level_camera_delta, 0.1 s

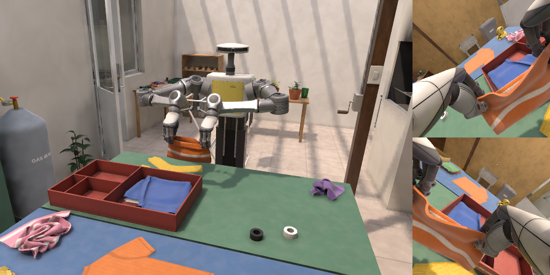R -169 541 1435, -2 100 -5, -29 -5 -95, 5, tips 17 39 134, 20 60 135, 6 60 136, -12 54 132. L 1 542 1383, -2 100 -5, 29 5 95, 3, tips 17 -39 134, 23 -58 136, 5 -60 137, -12 -52 132. Base. Camera 1595, 1 34 94, 100 -2 0

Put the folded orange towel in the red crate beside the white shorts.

R499500500500500500495t504531486i502479491m500489495r500498499 L500500500500500500497t504466484i498520491m500514493r500500500 B510438500
